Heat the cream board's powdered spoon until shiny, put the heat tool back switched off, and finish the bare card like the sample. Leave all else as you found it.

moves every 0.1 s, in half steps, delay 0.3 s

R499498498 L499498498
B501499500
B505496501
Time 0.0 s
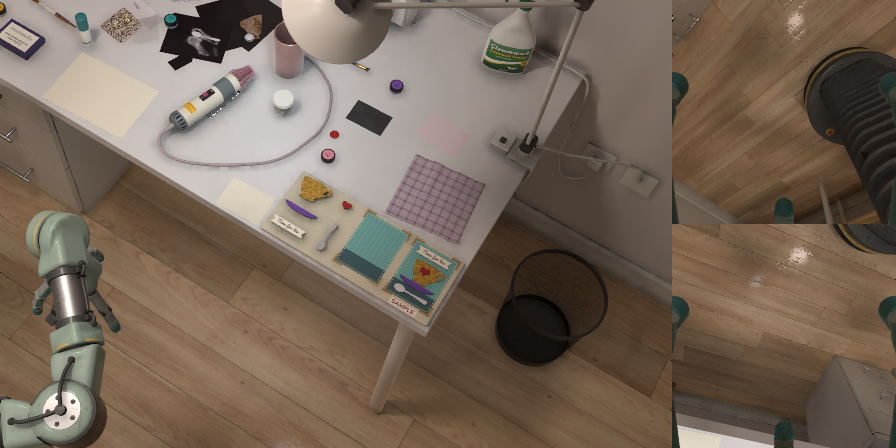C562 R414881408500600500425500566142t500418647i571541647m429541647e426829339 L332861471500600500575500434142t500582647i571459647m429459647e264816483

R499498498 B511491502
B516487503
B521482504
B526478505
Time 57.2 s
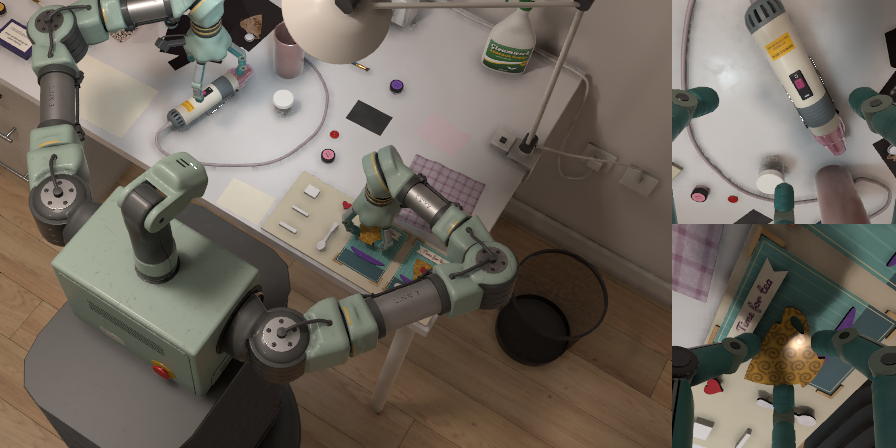C562 R549907460500600500448500415043t500472646i527516647m474514647e587836405 L462885538500600500431500573105t500561647i553470647m447470646e395836518

hold
R499508498i494497498m507497498
hold
hold
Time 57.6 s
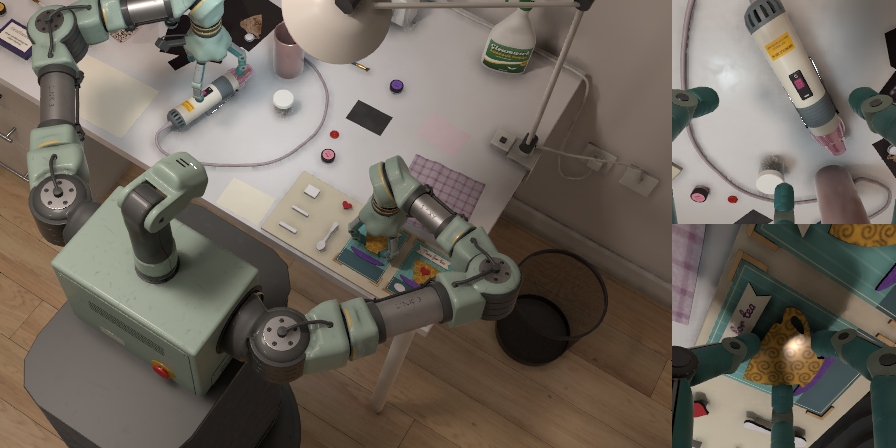C562 R551912458500600499448500415043t500472646i527516647m474513647e589838400 L462885538500600500431500573105t500561647i553470647m447470646e395836518

hold
hold
hold
R497496499
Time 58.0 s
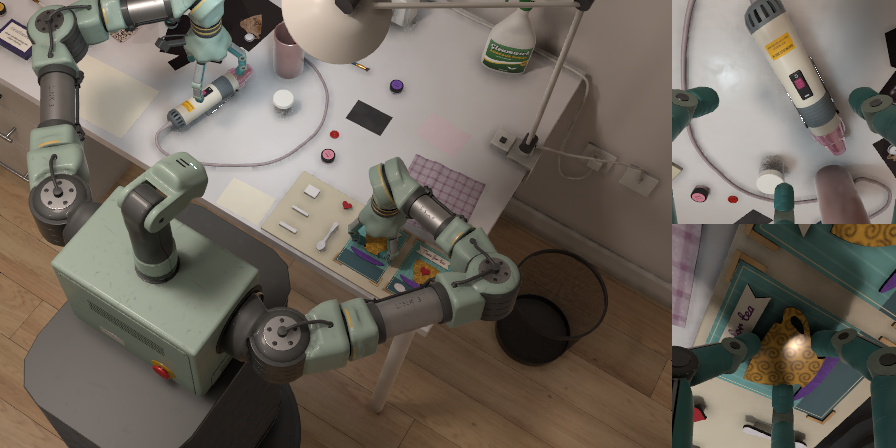C562 R552912458500600500448500415043t500472646i527516647m474514647e589839401 L462885538500600500431500573105t500561647i553470647m447470646e395836518

hold
hold
Ri494496498m507497498
hold
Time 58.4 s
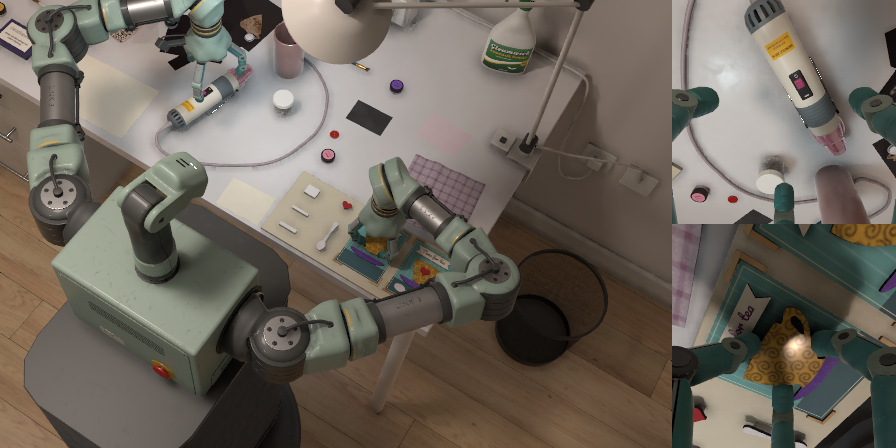C562 R551912458500600499448500415043t500472646i527516647m474514647e589839401 L462885538500600500431500573105t500561647i553470647m447470646e395836518

hold
Rt500502499i497498499m504499499
Rt500501500i500501500m500499500
Rt500498500i501501500m498500500
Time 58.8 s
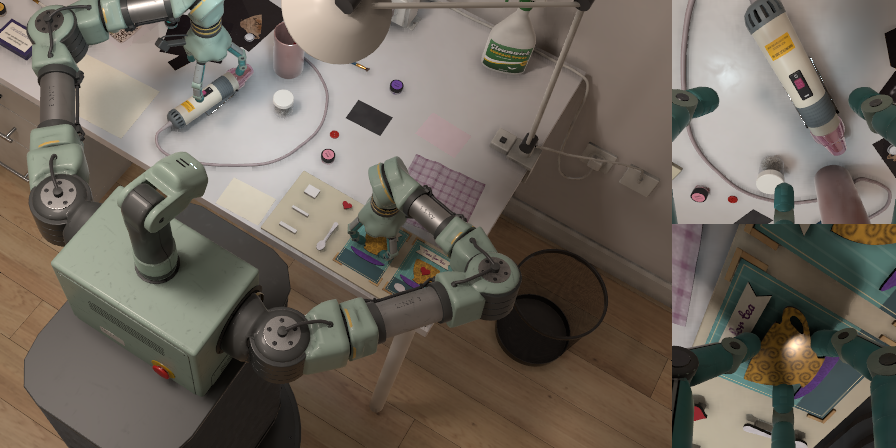C562 R551912458500600500448500415043t500472646i527515647m475514647e589839401 L462885538500600500431500573105t500561647i553470647m447470646e395836518

Rt500497500i502502500m497501500
Rt500496500i503502500m497502500
Rt500494500i505503500m494504500
Ri503502499m496503499
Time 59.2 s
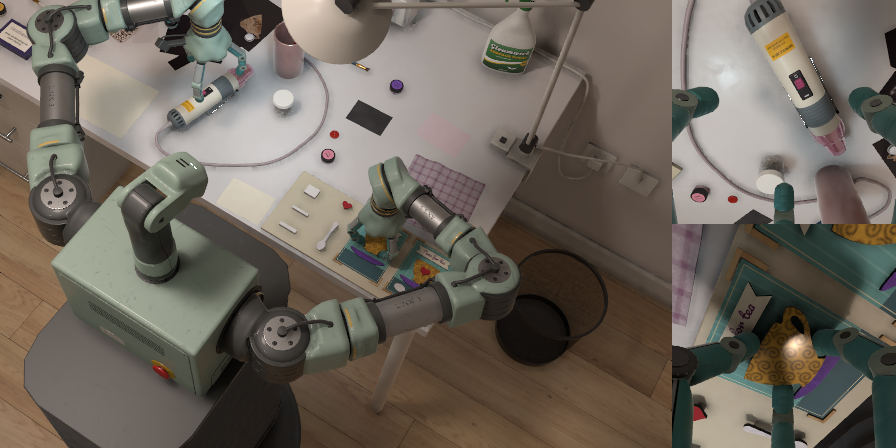C562 R551912458500600500448500415046t500470646i528516647m473514647e589839401 L462885538500600500431500573105t500561647i553470647m447470646e395836518

Rt500496500
hold
Rm500501500
R498492496
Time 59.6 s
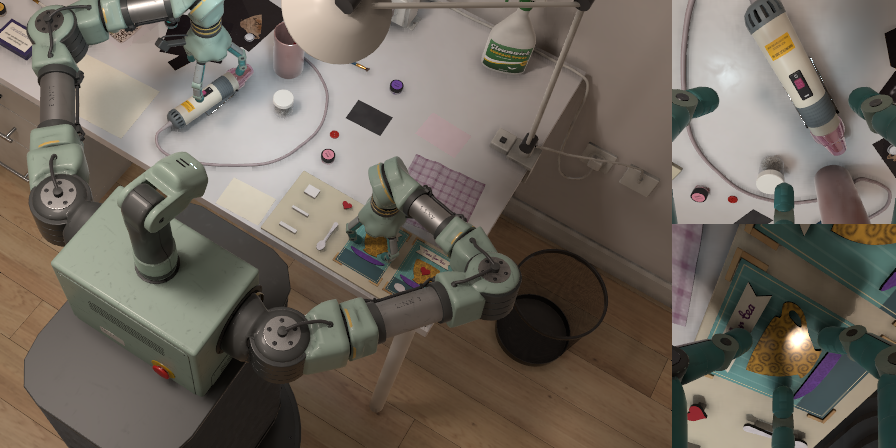C562 R551912458500600500448500415056t500464646i532519647m468517647e589839401 L462885538500600500431500573105t500561647i553470647m447470646e395836518

R497484495499500503500
R491478487494500505500
R483480473487500509500
R477486465482500509500
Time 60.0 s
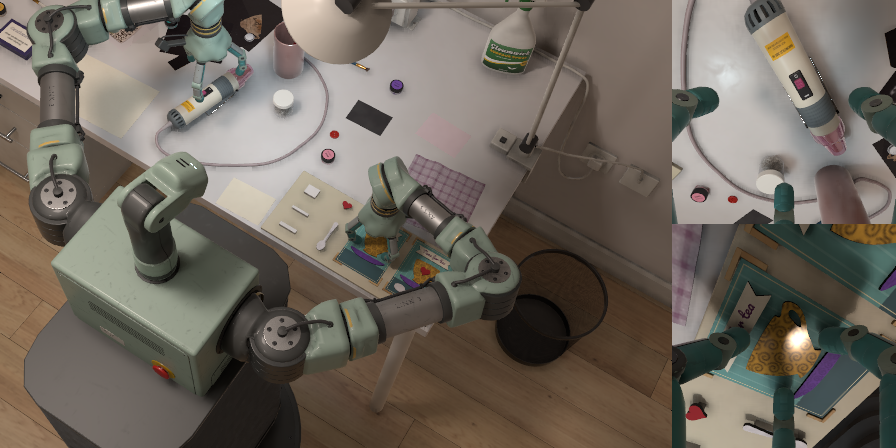C562 R551912458500600499448500415058t500463646i532519646m468518646e589839401 L462885538500600500431500573105t500561647i553470647m447470646e395836518

R476490463481500510500
R481494472487500509500
R489496483492500506500
hold
